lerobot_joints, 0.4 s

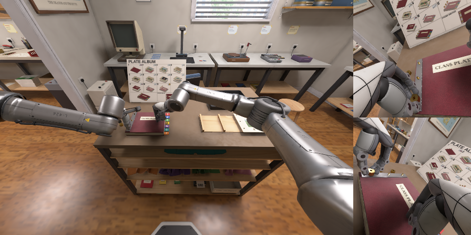R joints 73 31 -65 86 -118 50 -145, 637 111 43, 1 18 -98, 77 63 12, 0, tips 22 48 87, 19 51 134, 7 47 80, -11 44 72. L joints 86 72 -103 134 44 -77 120, 582 267 53, 0 -2 -100, -89 -46 1, 12, tips 16 -35 134, 25 -64 135, 7 -62 135, -11 -46 60. Torso joints 690. Base. Head 0 42. Camera 137 2 516, 74 0 -67, 0 -100 0
{"right_j1.pos": 73.3, "right_j2.pos": 31.0, "right_j3.pos": -65.5, "right_j4.pos": 85.6, "right_j5.pos": -118.1, "right_j6.pos": 50.4, "right_j7.pos": -145.0, "right_grip.pos": 0, "right_thumb_x.pos": 22.5, "right_thumb_y.pos": 47.7, "right_thumb_z.pos": 86.8, "right_index_x.pos": 18.6, "right_index_y.pos": 51.5, "right_index_z.pos": 134.4, "right_middle_x.pos": 6.8, "right_middle_y.pos": 47.0, "right_middle_z.pos": 80.5, "right_ring_x.pos": -10.7, "right_ring_y.pos": 43.6, "right_ring_z.pos": 71.6, "left_j1.pos": 85.9, "left_j2.pos": 71.8, "left_j3.pos": -103.3, "left_j4.pos": 133.7, "left_j5.pos": 43.5, "left_j6.pos": -77.2, "left_j7.pos": 120.1, "left_grip.pos": 12, "left_thumb_x.pos": 16.0, "left_thumb_y.pos": -34.6, "left_thumb_z.pos": 133.7, "left_index_x.pos": 25.3, "left_index_y.pos": -63.6, "left_index_z.pos": 135.0, "left_middle_x.pos": 6.9, "left_middle_y.pos": -62.4, "left_middle_z.pos": 134.8, "left_ring_x.pos": -10.7, "left_ring_y.pos": -46.1, "left_ring_z.pos": 59.8, "t1.pos": 690.3, "forward.pos": 0.0, "left.pos": 0.0, "turn_left.pos": 0.0, "pan.pos": 0.0, "tilt.pos": 41.9}

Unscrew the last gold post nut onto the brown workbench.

{"right_j1.pos": 72.9, "right_j2.pos": 30.7, "right_j3.pos": -65.9, "right_j4.pos": 85.1, "right_j5.pos": -118.3, "right_j6.pos": 50.4, "right_j7.pos": -145.2, "right_grip.pos": 0, "right_thumb_x.pos": 22.1, "right_thumb_y.pos": 47.5, "right_thumb_z.pos": 87.4, "right_index_x.pos": 17.6, "right_index_y.pos": 57.0, "right_index_z.pos": 135.9, "right_middle_x.pos": 6.3, "right_middle_y.pos": 46.8, "right_middle_z.pos": 79.8, "right_ring_x.pos": -10.7, "right_ring_y.pos": 43.5, "right_ring_z.pos": 71.6, "left_j1.pos": 89.6, "left_j2.pos": 59.3, "left_j3.pos": -98.4, "left_j4.pos": 124.3, "left_j5.pos": 72.6, "left_j6.pos": -99.9, "left_j7.pos": 157.4, "left_grip.pos": 0, "left_thumb_x.pos": 16.1, "left_thumb_y.pos": -43.2, "left_thumb_z.pos": 131.6, "left_index_x.pos": 24.9, "left_index_y.pos": -58.6, "left_index_z.pos": 133.4, "left_middle_x.pos": 6.8, "left_middle_y.pos": -58.4, "left_middle_z.pos": 133.1, "left_ring_x.pos": -10.7, "left_ring_y.pos": -45.9, "left_ring_z.pos": 60.2, "t1.pos": 690.4, "forward.pos": 0.0, "left.pos": 0.0, "turn_left.pos": 0.0, "pan.pos": 0.2, "tilt.pos": 42.0}
